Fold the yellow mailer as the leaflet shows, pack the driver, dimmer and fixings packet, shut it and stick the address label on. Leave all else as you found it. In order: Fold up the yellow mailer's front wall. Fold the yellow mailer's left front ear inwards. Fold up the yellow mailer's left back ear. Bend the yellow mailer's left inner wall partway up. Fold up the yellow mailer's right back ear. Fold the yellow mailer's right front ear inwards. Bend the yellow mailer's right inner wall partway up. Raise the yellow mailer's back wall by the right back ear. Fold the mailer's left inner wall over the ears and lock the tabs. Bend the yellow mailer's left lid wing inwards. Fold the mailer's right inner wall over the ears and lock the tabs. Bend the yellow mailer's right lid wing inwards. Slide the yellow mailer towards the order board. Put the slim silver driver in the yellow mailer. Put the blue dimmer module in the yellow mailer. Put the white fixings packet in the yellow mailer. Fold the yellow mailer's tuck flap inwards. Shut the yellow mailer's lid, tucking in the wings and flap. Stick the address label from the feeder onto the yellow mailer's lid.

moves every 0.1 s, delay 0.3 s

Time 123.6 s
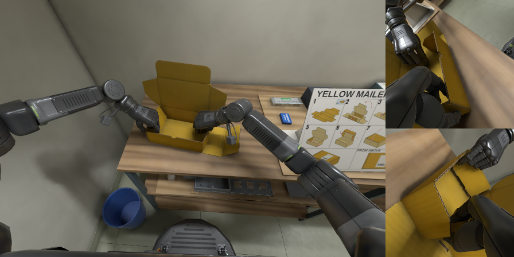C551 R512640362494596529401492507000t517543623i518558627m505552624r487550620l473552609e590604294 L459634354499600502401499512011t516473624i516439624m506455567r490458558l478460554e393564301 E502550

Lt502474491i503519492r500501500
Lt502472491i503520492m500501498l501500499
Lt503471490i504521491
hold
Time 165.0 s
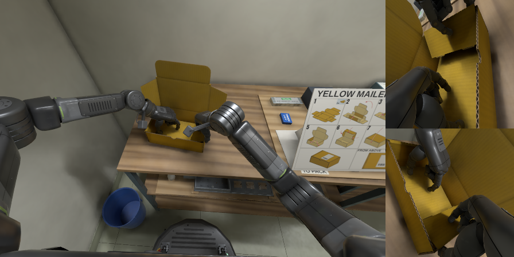C551 R511626348501600499461501592030t512515624i515577625m506543574r490540564l479539558e577615286 L476641364501600501405501469038t516490624i516418625m506457573r490460565l479461558e402564307 E502550

R503506506500492500500t502518497i501486497r500500497l501500497
R502505506501490500500t502517497i501486497m500500497
R502506505500488500500m500500497r500500497l501500497
R502506505499486500500t503515497i501486497m500500497r500500497
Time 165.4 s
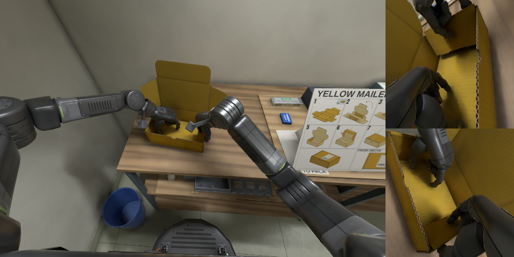C551 R513629349503600493456507589022t514521624i516572625m506543573r490541565l479539559e577614288 L476641364501600501405501469038t516490624i516418625m506457573r490460565l479461558e402564307 E502550

R502506505500484501500i501487497m500500497l500500498
R502506505501482501500t503514497i501487497m500500497r500500497l500500498
R503507504502481502500t503514496i501488497m500500497l500501498
R503507504502482502500m500500497r500501497l500501498
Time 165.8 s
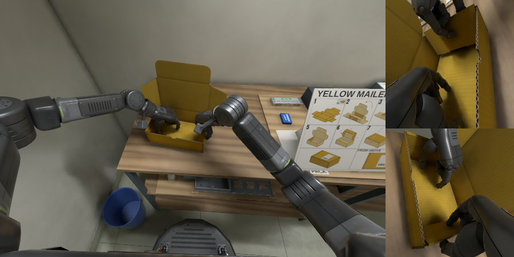C551 R513630351504600495440506580012t514527623i516566624m506543569r490540561l479539555e580612289 L476641364501600501405501469038t516490624i515418625m506457573r490460565l479461558e402564307 E502550

R502506504501486502500m500500497l500501498
R502506504501488501500
R502506503500489501500t500511497m500501499r499501499l500501499
R502505503500492501500
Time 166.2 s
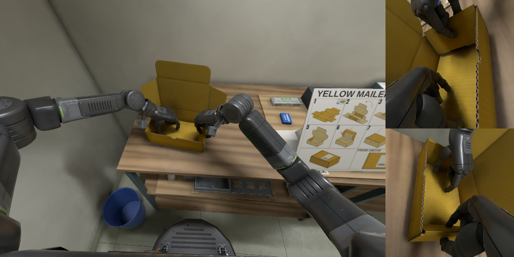C551 R514631352501600499421502562007t515530623i516562623m506543565r491541558l479540553e584611289 L475641364501600501405501469038t516490624i515418625m506457573r490460565l479461558e402564307 E502550

hold
Rt499512497i501490497m500501499r500501499l500501499
hold
hold
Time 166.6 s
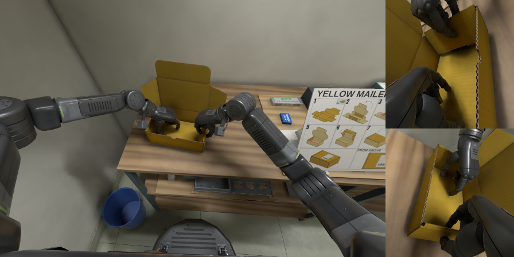C551 R514631352499600500414499551006t516531623i516561623m506544563r490541557l478541551e586609290 L476641364501600501405501469038t516490624i515418625m506457573r490460565l479461558e402564307 E502550

R502508503500494499500t500516495i502486496r500501500
R502510503500488499500t501525491i504478491m500500501l500500501
R503513502499486499500t502526490i504477491
R503514502499486499500t501527489i504477490m500500501
R503514502499491499500t503527489i504477490l501500500
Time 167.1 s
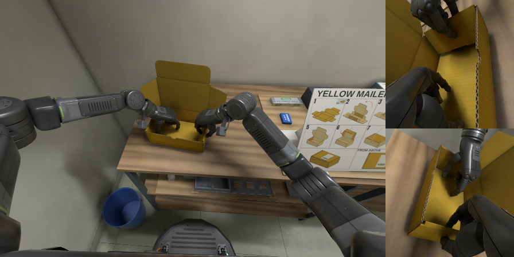C551 R514632352499600501411499546005t515532623i516560623m506545562r490543556l478542551e586609290 L475641364501600501405501469038t516490624i515417625m506457573r490460565l479461558e402564308 E502550

hold
hold
hold
R503516501
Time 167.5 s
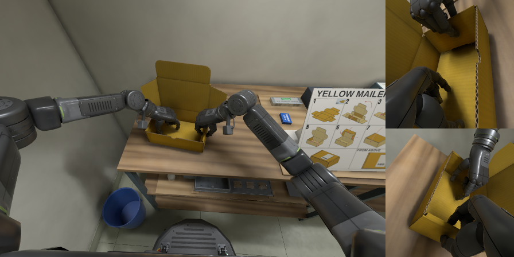C551 R514632353499600501405499532003t517534623i516557623m506546561r490543556l478542551e586607293 L475641364501600501405501469037t515490624i515417625m506457573r490460565l479461558e402564308 E502550

R503518501
R503520501
R504521501498500499500
R504517501
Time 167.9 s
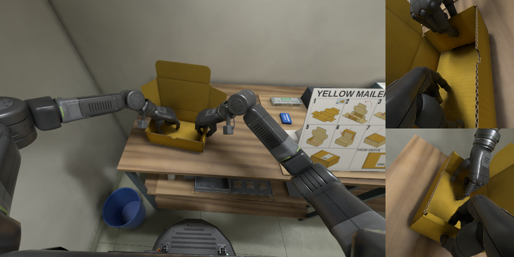C551 R514632353499600501405499531002t517534623i516557623m506546561r490543556l478542551e586607293 L475641364501600501405501469037t515489624i515417625m506457573r490460565l479461558e402564308 E502550

R504512501
R504507501
R504503501
R503503501
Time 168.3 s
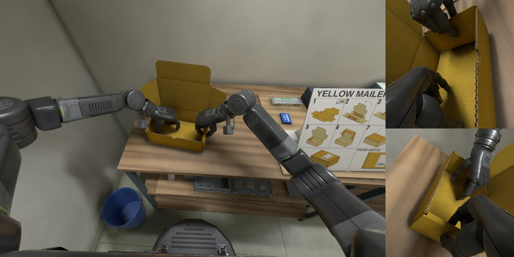C551 R514632353500600502405499531002t517534623i516556623m506546561r490543556l478542551e586607293 L476641364501600501405501469037t515489624i515417625m506457573r490460565l479461558e402564308 E502550

R503503501
hold
hold
R502503502
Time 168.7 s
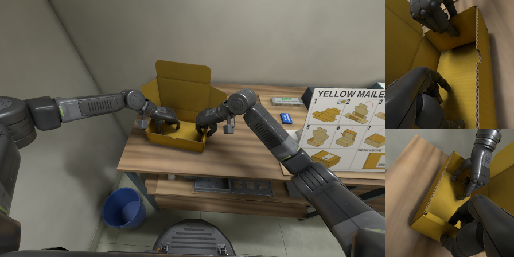C551 R514632352500600500405500531002t516535623i516557623m506546562r490543556l478542551e586607293 L476641363501600501405501469037t516489624i516417625m506457573r490460565l479461558e402564307 E502550

R502502502
R501501502
R501500502
hold
R501500502
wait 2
R501504502t501520492i503483492
R501508502t501516494i502487494
R502512502t501513496i502490496
R502515502t500511496i501492497
R502519501t500510497i501493498m500499501
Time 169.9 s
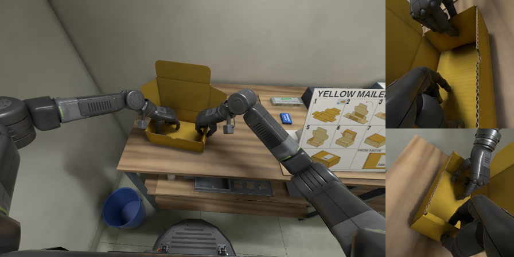C551 R514632352500600500405500531002t516535623i516557623m506545562r490543556l478542551e586607292 L476641363501600501405501469038t516490624i516417625m506457573r490460565l479461558e402564307 E502550

R503522501t500510497i501495498 L497521498
R504522501t500510498i501496499
Rt500510497
R505521500t500510497i500498500
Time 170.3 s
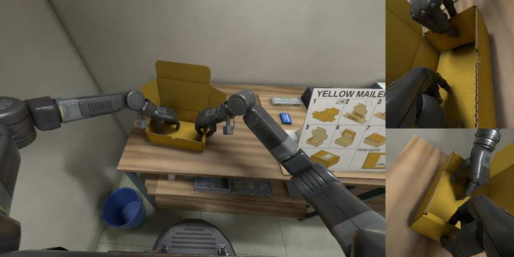C551 R514633353499600502405499531004t516533623i516557623m506546560r490543556l478542551e586607293 L475641364501600502405501469037t515489624i515417625m506457573r490460565l479461558e402564308 E502550

hold
hold
hold
Rt501518494i502491496m500500505
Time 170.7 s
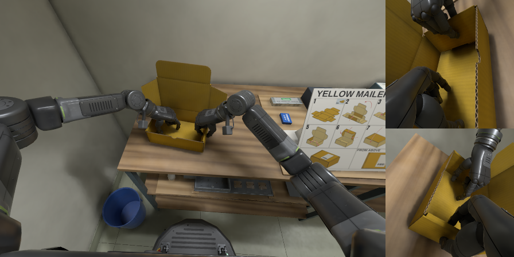C551 R514633354500600502405499531005t516531624i517556623m507545559r490543556l478542551e586607293 L476641364501600501405501469037t515489624i515417625m506457573r490460565l479461558e403564309 E502550

Rt502528489i503482491
R505521500t503530488i504481490
R505520500t503531488i500481491
R505517500i498484492
R505513500t503531487m500500504
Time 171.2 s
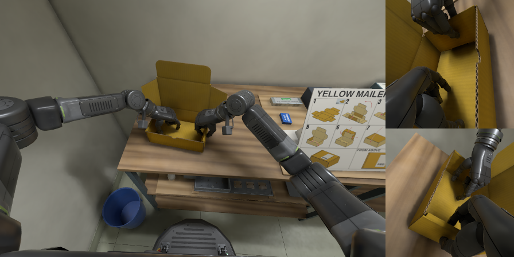C551 R514633354500600502405500531003t516531623i520554622m507545558r490543556l478542551e586607294 L476641364501600501405501469037t515489624i515417625m506457573r490460565l479461558e403564309 E502550

R505509500i503483491
R505506500
R504506501
L496520497
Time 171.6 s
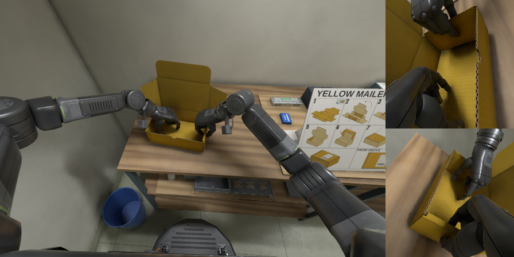C551 R514633354501600501405500530002t515532624i517552622m507545559r490543556l478542551e586607294 L476641364501600501405501469037t516489624i515417625m506457573r490460565l479461558e403564308 E502550

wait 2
R503510501t503522492i502488494
R503513501t502517495i500493497
R502516501t502513496i499496498
R502520501t501511497i498499500
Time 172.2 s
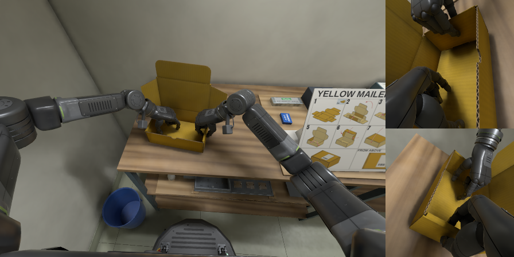C551 R514633352501600500405501531002t515533624i518553622m507546560r490543556l478542551e586607293 L476641364501600501405501469038t516490624i516417625m506457573r490460565l479461558e402564307 E502550

R502523501t501510497i500501500
R502525501t501509498i500502501
R502525500t500509498i499502501 L497521498
R503524500t500509498i499502501
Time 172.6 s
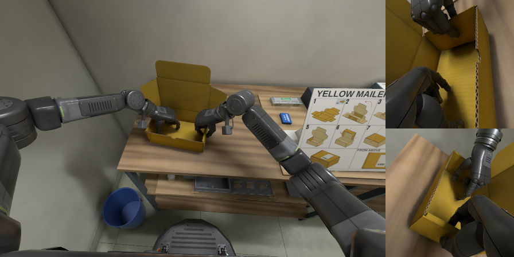C551 R513633353500600501405500531004t515531624i517553622m507545559r490543556l478542551e585607293 L475641364501600501405501469037t515489624i515417625m506457573r490460565l479461558e402564308 E502550

Rt500509498m500500506
Ri500501500m500500507r500500501
Rt501509498l500499501
Rm499500508r500499501
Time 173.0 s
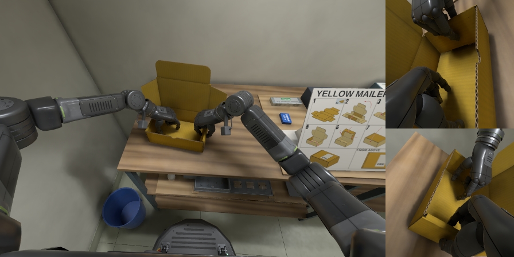C551 R513634354500600502405500531008t515528625i516557624m507545557r490543556l478542551e585607294 L476641364501600501405501469037t515489624i515417625m506457573r490460565l479461558e402564309 E502550

Rr500499501
Rt501517496i501493498m499500509r500499502l501500501
Rt503527491i503483493
Rt504535486i504477488m500500507r500500501
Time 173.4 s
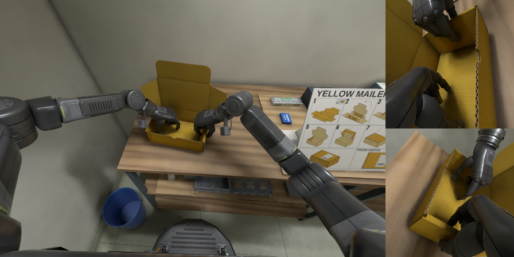C551 R513634354501600502405500531009t515527625i516558624m507544557r490543557l478541552e585607294 L476641364501600501405501469037t515489624i515417625m506457573r490460565l479461558e403564309 E502550

Rr500501499l500500499
R504520500t504535486i504477489m500501506
R504516499l500501499
R504513499
R504510500i504477488m500500505
R503508500
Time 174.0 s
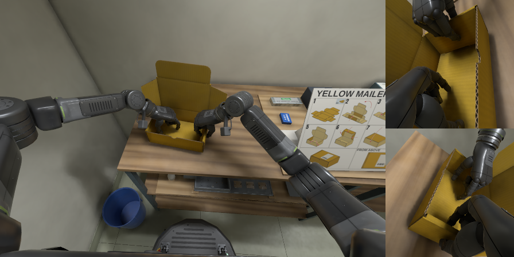C551 R513634354501600503405500531007t515528625i518555623m507544557r490543557l478541552e585607294 L476641364501600501405501469037t515489624i515417625m506457573r490460565l479461558e403564309 E502550

hold
hold
hold
R504506500
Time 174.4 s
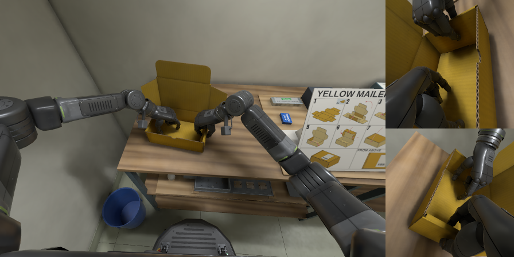C551 R513634353501600501405501531006t514529625i517556624m507545558r490543557l478542551e585607293 L476641364501600501405501469038t516490624i516417625m506457573r490460565l479461558e402564308 E502550

R504504500
R505502500
R505501500
R505501500
hold
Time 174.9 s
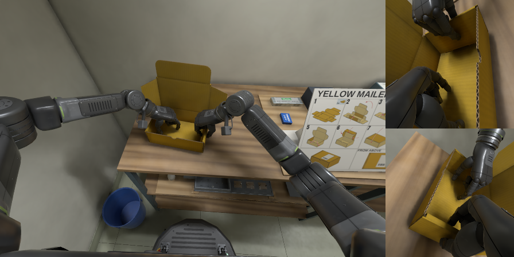C551 R514634353501600501405501531006t514530625i517556624m507545559r490543557l478542551e586607293 L476641364501600501405501469038t516490624i516417625m506457573r490460565l479461558e402564308 E502550

hold
hold
hold
R503501501t505528489i503480490r499500499l500500499
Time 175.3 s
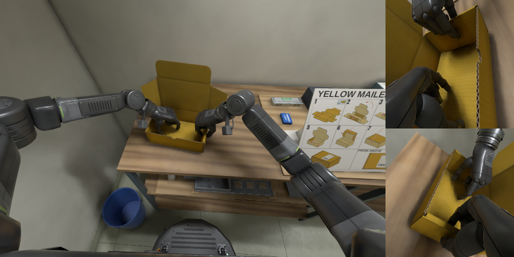C551 R514633352501600501405501531004t514532624i517556624m507546560r490543557l478542551e586607292 L476641363501600501405501469038t516490624i516417625m506457573r490460565l479461558e402564307 E502550

R503500501t504523492i502484493
R503498501t504519494i502488495
R502497501t504516495i502491496
Rt503513496i501493497
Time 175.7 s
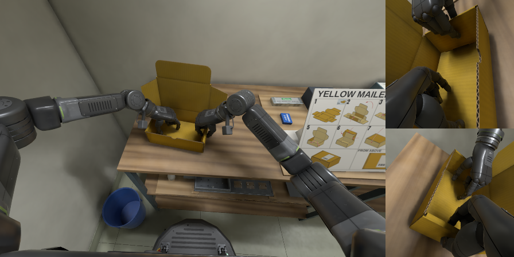C551 R514633352501600500405501531004t514532624i517556624m507546560r490543556l478542551e586607292 L476641363501600501405501469038t516490624i516418625m506457573r490460565l479461558e402564307 E502550

Rt503511496
Rt502510497i500494498
Rt502509497i500495498
hold
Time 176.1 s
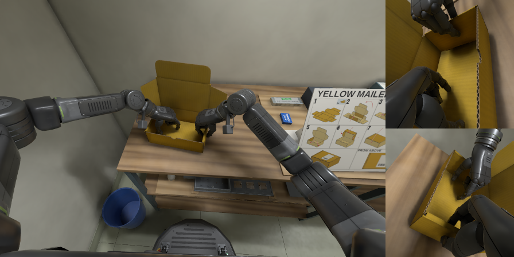C551 R514632352501600500405501531002t514533624i517555623m507546562r489543556l478542551e586606293 L476641363501600501405501469038t516490624i516418625m506457573r490460565l479461558e402564307 E502550

Rt503516495i502488495m500499501r500500501l501499501
Rt504526489i504478489
Rt505528488i505477488
Rt504530487i504478489
Rt504527489i503481491r500500499l500501499
Rt504528488i504480490
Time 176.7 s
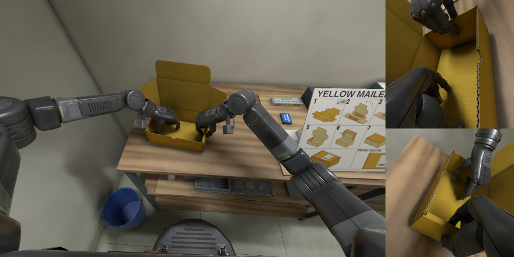C551 R514632352500600500405500531000t515534624i517553623m507545562r490543557l478541551e586607292 L476641364501600501405501469038t516490624i516418625m506457573r490460565l479461558e402564307 E502550

Rt503521492i502486493r500501499
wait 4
R501501502
Rt504524491i503483492
Rt504527489i504480490
Rt504530487i504478488
Rt504529487i503477487
Rt504526488i503480489
R501504502t503522491i502484492m499500500
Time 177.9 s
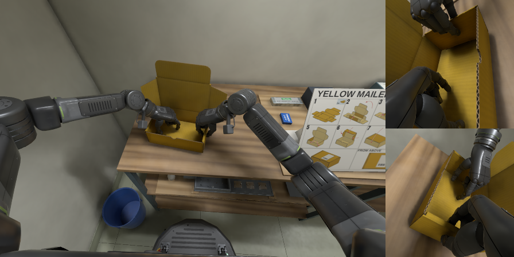C551 R514632352500600500405500531000t515535624i518553623m507545563r490543556l478542551e586607293 L476641364501600501405501469038t516490624i516418625m506457573r490460565l479461558e402564307 E502550

R501507501t504525489i503481490
R500510501t504528488i501478488
R500513501t504529487i498477487m500499501
R501516501i503478488
R501519502t505530486i504479488
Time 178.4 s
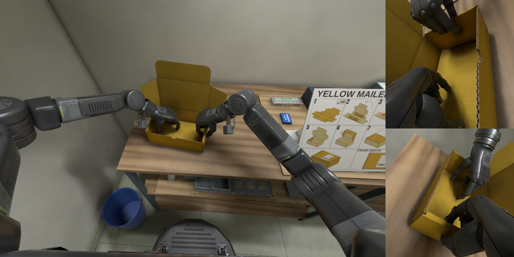C551 R514632352500600501405500531000t516535624i523552623m506546562r490543556l478542551e586607292 L476641364501600501405501469038t516490624i516418625m506457573r490460565l479461558e402564307 E502550

R502521502
hold
hold
hold
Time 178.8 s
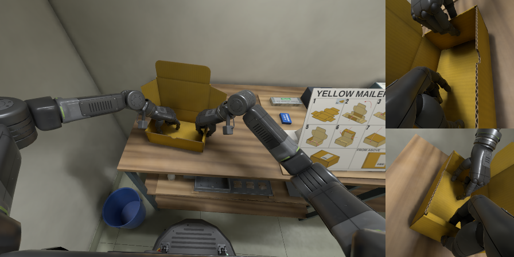C551 R514633353500600501405499531000t514534624i517551622m506546560r490543556l478542551e586607293 L476641364501600502405501469038t515490624i515417625m506457573r490460565l479461558e402564308 E502550

R502521501t504526490i503486493
R502523501t503522492i502490495
R502524501t503519494i501493497
R502524501t503517495i501495498
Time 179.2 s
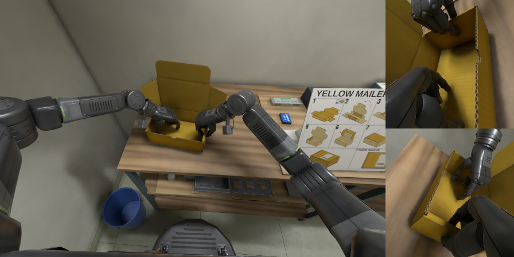C551 R514633354500600501405500531000t514533624i517551622m506546560r490543556l478542551e586607294 L476641365501600501405501468037t515490624i515417625m506457573r490460565l479461558e402564309 E502550

Rt502516495i500497499
Rt502516496i500498500
Rt502515496i500499500
hold
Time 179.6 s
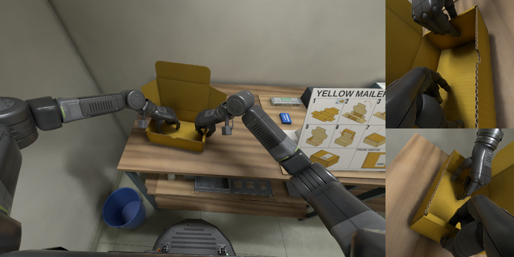C551 R514634354500600502405500531002t514531624i517550622m506545559r490543556l478542551e585607294 L476641365501600501405501468037t515490624i515417625m506457573r490460565l479461558e403564309 E502550

Rt502514496i500499500
Ri500501500
hold
L496510497499501501500t500496501i500506500
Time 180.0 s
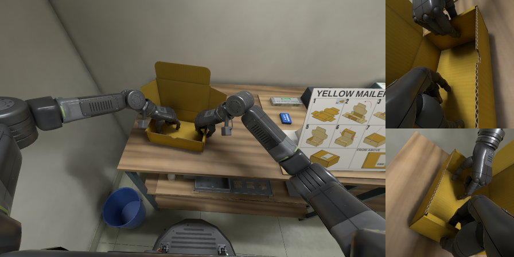C551 R514634354501600502405500531002t514530625i517550622m506545558r490543556l478542551e585607294 L476641365501600501405501469037t515490624i515417625m506457573r490460565l479461558e403564309 E502550

Rt502514497 L496491497498503501500t500491500i500511499m500500498r500499498l500500498
R504521500 L496472497498505501500t501488499i502517498m500500497r500500497e491484496
L496456498500507500500t501488499i502514498m500500497r500500497l501499497e489477496
L492456497500511500500t501489499i501510499m500500497r500500497e489479494
L489469497499511500500t499503501i499494502m500500504r500500504l500500503
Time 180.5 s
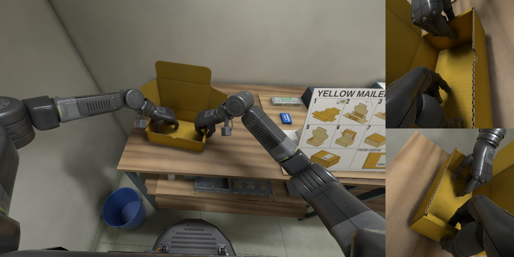C551 R514634353501600502405500531003t514530625i517551622m507545557r490543556l478542551e586607293 L475640363500600500405500470031t515485624i515421625m506457573r490460564l479461558e402563307 E502550

L493485500499507500500m500500502l500501504
L497498501t499507501m500500502
Lm500500502
R501501502500500500500
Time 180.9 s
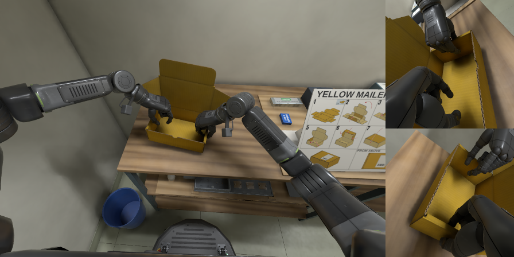C551 R514635353501600502405500531003t515530625i517551622m507544556r490543556l478542551e586607292 L472624361500600500402500483013t516474623i516434624m506457570r490460562l479460556e397556305 E502550

L501501502
Rt501512496
Rt501510497i500497499
hold
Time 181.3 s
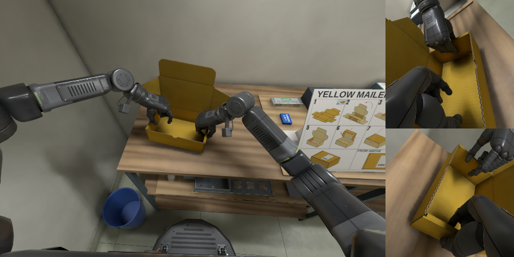C551 R514634353502600503405501531002t515531625i517552622m506545557r490543556l478542551e586607292 L471623360500600500401500485024t515480624i515426626m506457574r490460566l479461559e397556305 E502550

R501504499
L496497499500503500500
L489492499500508500500
L483488500501512500500
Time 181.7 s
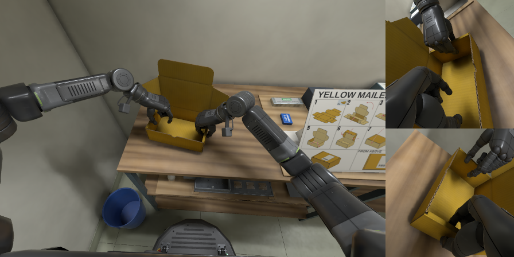C551 R514634353502600503405500531002t515532625i517553623m506545559r490543556l478542551e586607291 L471623360500600499401500485024t515481624i515426626m506457574r490460566l479461559e397556304 E502550

L482488500501513500500t500499500i499501500
L482497500500512500500t500499500i500502500
L482511501500511500500t500494499i500506499m500500499r500500499
L486522501500508500500t501489498i501511498m500500497r500500497l500500498
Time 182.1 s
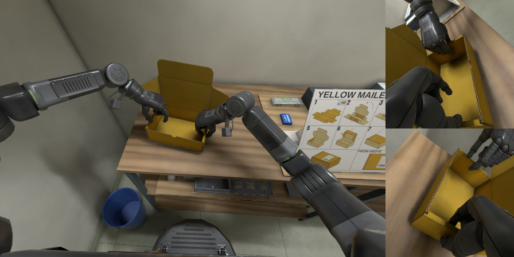C551 R514634353501600503405500531002t515532625i517553623m506546560r490543556l478542551e586607291 L466620360500600500400500496024t515480624i515426626m506457574r490460566l479461559e396556303 E502550

L493526500500505500500t500500501i500501500m500500501r499500500l500500501
L499522499t500499500i500502500m500500501l501500500e505508503
Rt500510497 L502515499t499502501i499499501r500500502l500500501
L502510499t500496500i500504500
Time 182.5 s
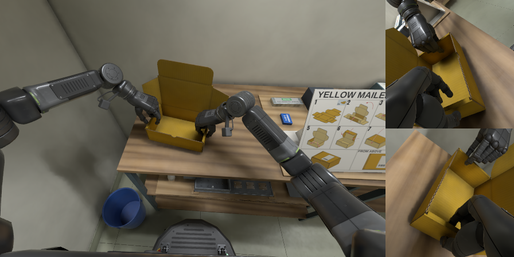C551 R514634353501600503405500531002t515532625i517553623m506546560r490543556l478542551e586607291 L459625360500600500400500510013t515473623i516434624m506457572r490460564l479461558e396559302 E502550

L501509498i500504500
L501509498t500495500i500505500
Rt501511497 L501509499t500501500i500504500m500500502
L500512499i500504500
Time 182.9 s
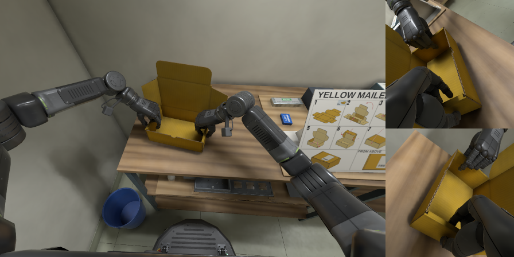C551 R514634353501600503405500531003t514532625i517553623m506546560r490543556l478542551e586607291 L460632360500600500401500511013t515473624i515434625m506457573r490460566l479461560e398562303 E502550

L499514499i500505500
L498515498i500505500
Rt501510497i501497499 L498517497i500505500
Ri501496499 L497518497i501505500
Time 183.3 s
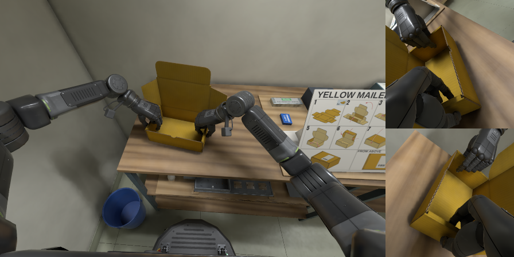C551 R514634353501600503405500531002t514532625i517553623m506546560r490543556l478542551e586607292 L460634360500600502401500511012t515475625i515439625m507457574r490460564l478461559e398564304 E502550

Li500505500
L496515497i500505500
Lt501492499i501504498m500500499r500501506
Lt501487497i502508496m500500497r500501504l501500498
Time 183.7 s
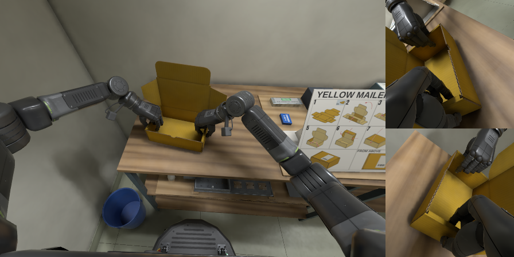C551 R514634353501600503405500531002t514532625i517553623m506546561r490543556l478542551e586607292 L461635361500600503401500511011t515477625i516444626m507457575r490459559l478461559e398565304 E502550

Lt501484496i502509495r500500501
Ri500496498 Lm500500497r499500500l501499497
L496514497i500502498m500500497r500500499
L496516497m500500497l501500498
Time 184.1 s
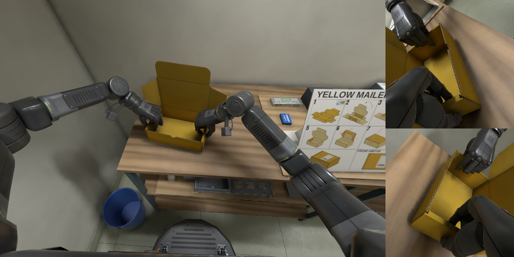C551 R514634353501600503405500531002t514533624i517553623m506546561r490543556l478542551e586607292 L461635361500600504401500512006t515476625i517452624m507457573r490458558l478461559e398565304 E502550

L495518497m500500497l500500498
L495520497i500501500m500500497r500501500l500500498
L494521497m500500497l500500498
Rt501509498i501495498 Lm500500497l500499498
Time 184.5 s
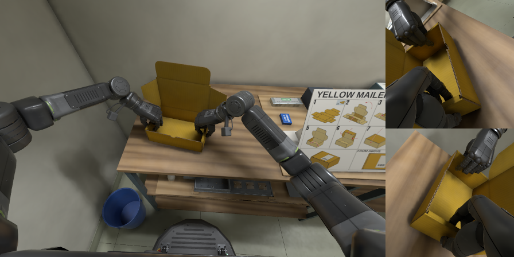C551 R514634353501600503405500531002t514533624i517553623m506546561r490543556l478542551e585607292 L461636361499600504401498512005t515477624i518456621m507457569r490456556l479460556e399565304 E502550

L493520496m500500497l500499498
Ri501494498 Lm500499498
Lm500499498r500500502l500499498
Lm500499499
